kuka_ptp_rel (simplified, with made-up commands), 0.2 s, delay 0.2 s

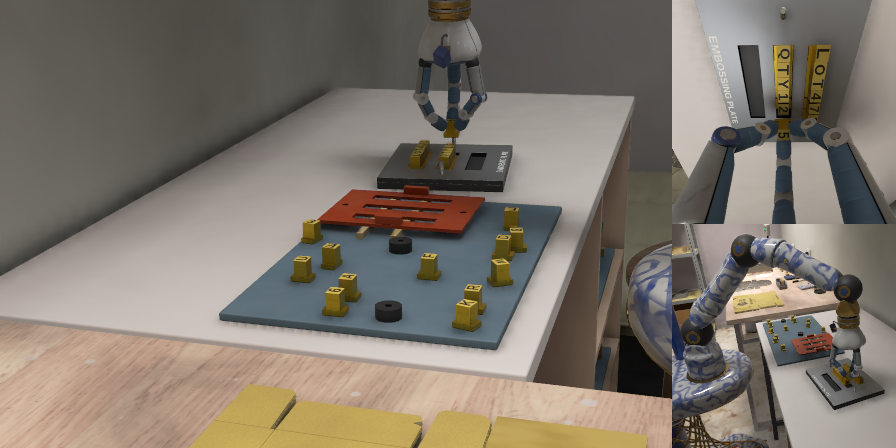R joints 11 35 -29 83 14 62 -18, 510 -284 67, 1 -9 -100, 92 -40 4, 12, tips 0 -15 146, 13 7 146, -11 6 145. Torso joints 461. Base. Camera 165 1185 395, 32 -90 -31, -94 -33 -3

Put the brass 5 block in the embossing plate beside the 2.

PTP_REL {A1 -0.28, A2 0.21, A3 -0.46, A4 0.01, A5 0.39, A6 -0.06, A7 -0.26}
GRIP(0.0)
